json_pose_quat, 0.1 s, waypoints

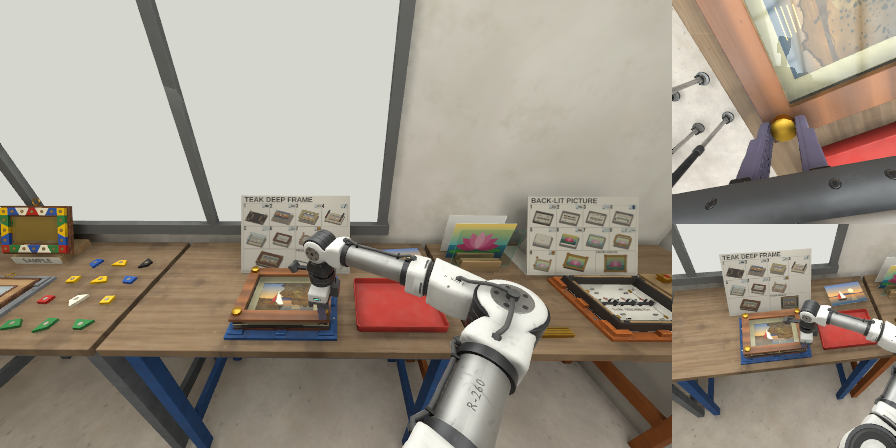R 710 39 70, 0 -1 -100, 98 -18 0, 26. Base. Camera 260 1 621, 86 1 -51, 1 -100 0
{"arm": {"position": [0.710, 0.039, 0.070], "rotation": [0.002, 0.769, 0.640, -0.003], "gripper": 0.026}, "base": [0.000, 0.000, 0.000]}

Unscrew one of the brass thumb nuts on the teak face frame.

{"arm": {"position": [0.709, 0.042, 0.070], "rotation": [-0.001, 0.566, 0.824, 0.001], "gripper": 0.019}, "base": [0.000, 0.001, 0.000]}
